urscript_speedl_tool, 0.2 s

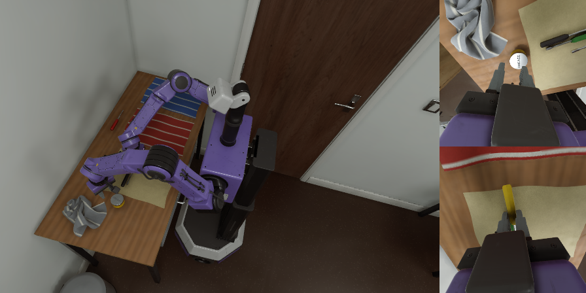R -264 1183 716, 2 98 18, 99 0 -12, 17. L -346 1115 481, 0 100 0, 67 0 74, 35. Base. Camera 1365, 11 82 56, 99 -14 0

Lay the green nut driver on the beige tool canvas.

speedl(in_tool([-0.092, 0.055, 0.017, -0.03, 0.01, 0.20]), a=5) # right
rq_move(226) # right
speedl(in_tool([0.000, 0.000, 0.000, 0.00, 0.00, 0.00]), a=5) # left
rq_move(161) # left
set_base([0.000, 0.000, 0.00])
